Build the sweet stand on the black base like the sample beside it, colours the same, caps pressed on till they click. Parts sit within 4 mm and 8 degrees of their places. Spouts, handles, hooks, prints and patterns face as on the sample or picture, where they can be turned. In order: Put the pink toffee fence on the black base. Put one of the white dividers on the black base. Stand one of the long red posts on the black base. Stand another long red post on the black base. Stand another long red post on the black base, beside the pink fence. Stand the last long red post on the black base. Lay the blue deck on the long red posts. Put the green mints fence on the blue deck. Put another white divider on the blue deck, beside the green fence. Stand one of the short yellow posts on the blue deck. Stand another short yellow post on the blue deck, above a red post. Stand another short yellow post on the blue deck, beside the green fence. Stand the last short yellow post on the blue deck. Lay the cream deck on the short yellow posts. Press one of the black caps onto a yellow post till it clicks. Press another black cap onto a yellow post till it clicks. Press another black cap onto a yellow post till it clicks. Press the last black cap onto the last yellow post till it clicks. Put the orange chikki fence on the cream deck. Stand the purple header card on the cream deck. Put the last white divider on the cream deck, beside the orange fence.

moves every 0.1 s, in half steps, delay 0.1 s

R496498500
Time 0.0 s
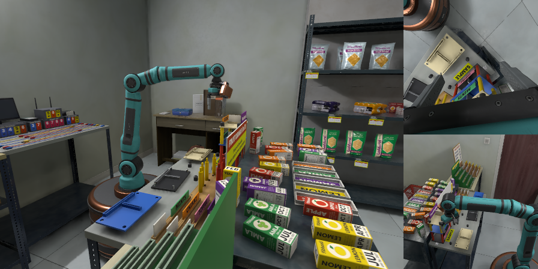C513 R525538598500600500582500557110

R491500491500502500500
R484504473500506500460
R472510446500516500460
R460516423500528500460
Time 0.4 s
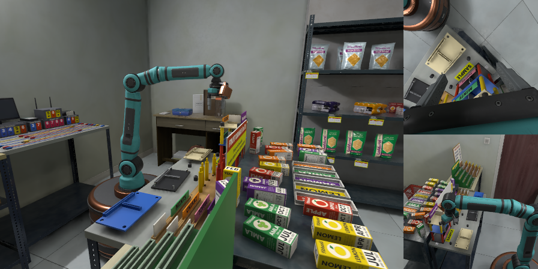C513 R523539596500600500583500555086

R453520407500536500460
R450524397500542500462
R448526396498544500500
R448524394498544500500
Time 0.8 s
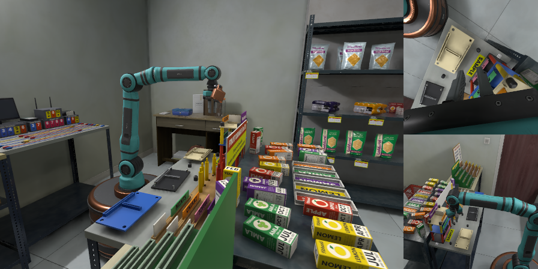C513 R516543579500600501593500536024

R446524394498544500500
R448524392498544500500
R448526392498544500500
R448526394498544500500
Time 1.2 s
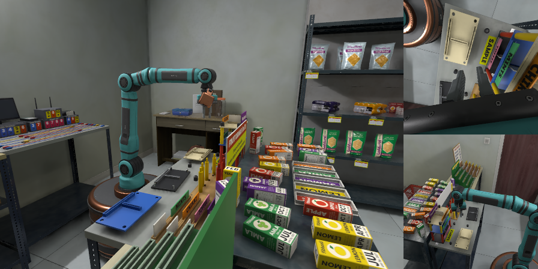C513 R506548559500600500600500506024

R448526394498544500500
R446526394500544500500
R448524396500544500500
R450522399498542500500
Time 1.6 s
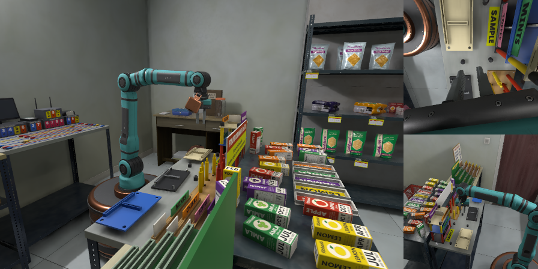C513 R498553542501600501599500483024

R458520415498534502500
R467514434498522502500
R477508458
R488502479498504500500
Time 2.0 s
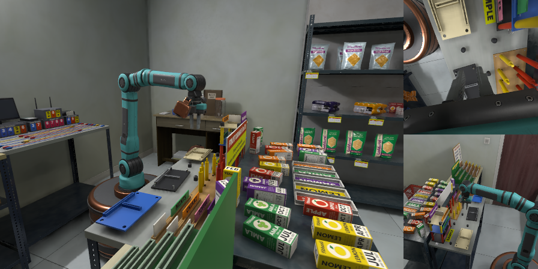C513 R491556528500600501593500465024

hold
hold
hold
R498498502
hold
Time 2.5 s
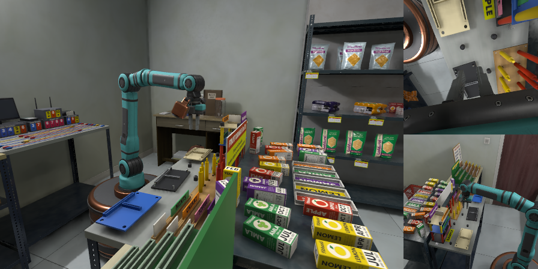C513 R490557526500600500593500464024

R496496504
hold
R496496502
hold
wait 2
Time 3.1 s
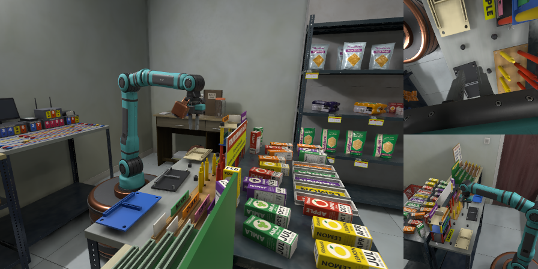C513 R490556527500600500593500464024

B501499500
B504496500
B510489500
B518481500
B526474500
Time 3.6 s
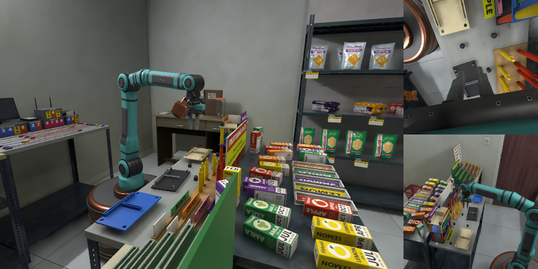C513 R490556524500600500593500464024

B532468500
B537462499
B542457499
B546454500
